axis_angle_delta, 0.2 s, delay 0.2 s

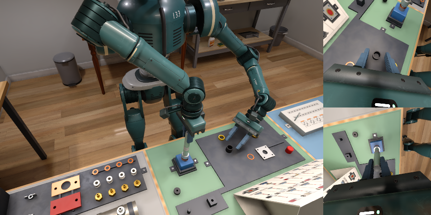R 443 -16 988, -1 2 -100, -100 -5 1, 19. L 447 208 859, 21 -68 -71, -96 -29 -1, 45. Base. Camera 829 -256 1539, -69 25 -68, 34 94 0

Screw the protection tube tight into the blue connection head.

right position: -0.4 -0.1 -0.2; rotation: -0.04 0.02 1.00 39.7; gripper: 3.4
left position: 0.0 0.0 0.0
base: 0.0 0.0 0.0
